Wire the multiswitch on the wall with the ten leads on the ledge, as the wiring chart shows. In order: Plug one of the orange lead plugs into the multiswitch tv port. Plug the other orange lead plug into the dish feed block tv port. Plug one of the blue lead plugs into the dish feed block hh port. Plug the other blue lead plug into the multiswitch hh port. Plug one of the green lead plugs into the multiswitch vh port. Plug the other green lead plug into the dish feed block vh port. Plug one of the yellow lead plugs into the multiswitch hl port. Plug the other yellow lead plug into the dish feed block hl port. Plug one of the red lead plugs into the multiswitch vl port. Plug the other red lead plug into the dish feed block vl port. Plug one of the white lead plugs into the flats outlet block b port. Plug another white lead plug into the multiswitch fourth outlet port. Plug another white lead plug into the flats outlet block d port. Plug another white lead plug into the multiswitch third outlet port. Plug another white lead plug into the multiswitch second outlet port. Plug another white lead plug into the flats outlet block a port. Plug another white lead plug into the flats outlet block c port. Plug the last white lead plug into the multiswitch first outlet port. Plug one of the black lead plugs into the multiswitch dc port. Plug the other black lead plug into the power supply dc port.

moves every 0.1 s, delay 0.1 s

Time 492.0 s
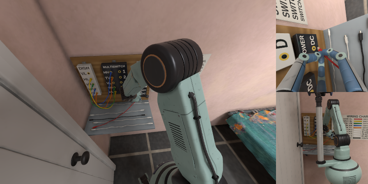C544 R505633381528576559440562449000t500498643i509503646m491503646e523521293 E475543

R513449492506506510500
R510454493505503512500
R505460496505499514500
R497472500504495514500
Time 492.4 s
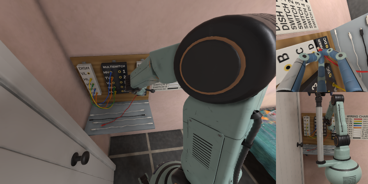C544 R509612378519574564428555458000t500498643i509503646m491503646e535512277 E475543

R491481503503492514500
R487490504502489514500
R484495505502488514500
R482499506503487514500
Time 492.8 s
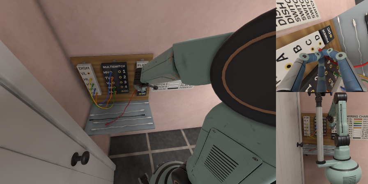C544 R504605379494573569423540450000t500498643i509503646m491503646e540510271 E475543

R482503505503487514500
R481504504503487514500
R480504505505487514500
R478506505506488514500
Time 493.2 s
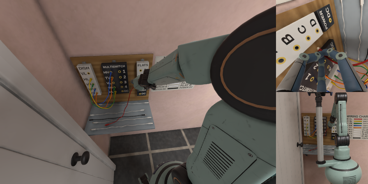C544 R495605382466565568427528438000t500498643i509503646m491503646e539511275 E475543

R478507504506488514500
R476507502506488514500
R476507501506488514500
R473507500507488514500
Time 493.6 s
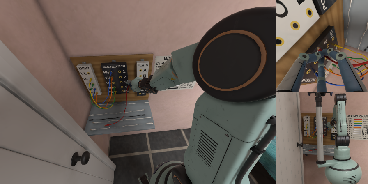C544 R485607383443549566434520428000t500498643i509503646m491503646e537514285 E475543

R470507498507488514500
R464506496507488514500
R460504495507489514500
R462502496506491512500
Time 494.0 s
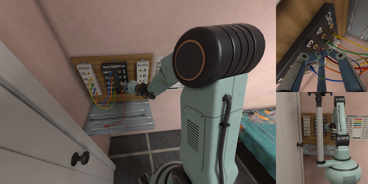C544 R470609382424529558443515419000t500498643i509503646m491503646e532521298 E475543

R469501498504493509500
R481501501503496505500
R492501504501498502500
R498500503500499501500
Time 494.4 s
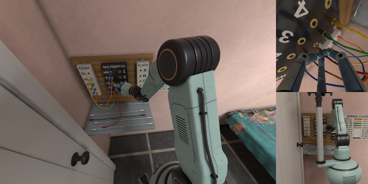C544 R459609382417517553449515415000t500498643i509503646m491503646e528525304 E475543

hold
hold
hold
hold
